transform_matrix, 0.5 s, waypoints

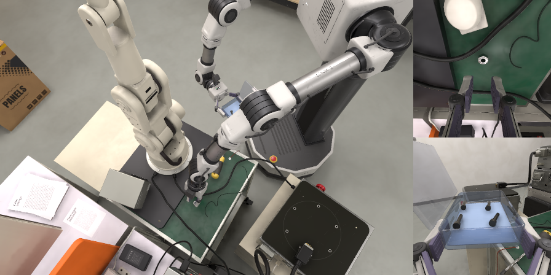R 444 106 172, -37 93 -1, 93 37 0, 87. L 691 414 67, 22 22 -95, -71 71 0, 26. Camera 645 680 1174, -5 -43 -90, -97 23 -5
right matrix: -0.004 0.929 -0.369 0.444 0.007 0.369 0.929 0.106 1.000 0.001 -0.007 0.172; gripper: 0.087
left matrix: -0.674 -0.706 0.219 0.691 -0.672 0.708 0.217 0.414 -0.308 -0.001 -0.951 0.067; gripper: 0.026

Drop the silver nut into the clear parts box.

right matrix: -0.003 0.929 -0.370 0.444 0.006 0.370 0.929 0.106 1.000 0.000 -0.006 0.172; gripper: 0.070
left matrix: -0.650 -0.730 0.211 0.689 -0.692 0.684 0.230 0.412 -0.312 0.004 -0.950 0.020
